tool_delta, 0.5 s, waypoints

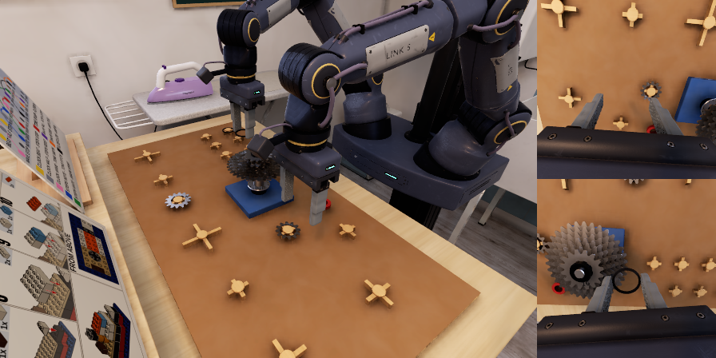R -61 312 675, 0 100 0, -66 -1 76, 41. L 57 331 406, 1 100 0, -56 0 83, 67. Base. Camera 482, 0 56 83, 100 0 0

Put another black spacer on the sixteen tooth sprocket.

R513429498501500498491 L500500500500500500500 B500500500
